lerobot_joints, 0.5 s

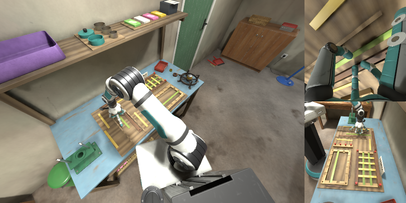R joints -36 52 92 0 37 97, 528 337 45, 0 0 -100, 48 -88 0, 29, tips 0 -23 133, 113 -36 129, 13 18 133, -13 18 133, -111 -36 131. Torso joints 785. Base. Camera 13 170 880, 56 -16 -81, -27 -96 0
{"j1.pos": -35.7, "j2.pos": 51.8, "j3.pos": 91.5, "j4.pos": -0.3, "j5.pos": 36.6, "j6.pos": 97.2, "grip.pos": 18, "thumb_x.pos": 0.0, "thumb_y.pos": -22.7, "thumb_z.pos": 133.0, "index_x.pos": 112.8, "index_y.pos": -36.5, "index_z.pos": 129.1, "middle_x.pos": 13.1, "middle_y.pos": 17.8, "middle_z.pos": 132.6, "ring_x.pos": -13.3, "ring_y.pos": 17.6, "ring_z.pos": 133.1, "little_x.pos": -111.0, "little_y.pos": -35.7, "little_z.pos": 131.0, "t1.pos": 784.6, "forward.pos": 0.0, "left.pos": 0.0, "turn_left.pos": 0.0}

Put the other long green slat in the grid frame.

{"j1.pos": -35.7, "j2.pos": 54.4, "j3.pos": 90.6, "j4.pos": 0.0, "j5.pos": 34.8, "j6.pos": 96.9, "grip.pos": 19, "thumb_x.pos": 0.0, "thumb_y.pos": -22.9, "thumb_z.pos": 133.0, "index_x.pos": 113.1, "index_y.pos": -36.5, "index_z.pos": 128.8, "middle_x.pos": 13.5, "middle_y.pos": 18.1, "middle_z.pos": 132.9, "ring_x.pos": -13.6, "ring_y.pos": 18.1, "ring_z.pos": 133.1, "little_x.pos": -114.2, "little_y.pos": -36.6, "little_z.pos": 127.7, "t1.pos": 784.6, "forward.pos": 0.0, "left.pos": 0.0, "turn_left.pos": 0.0}
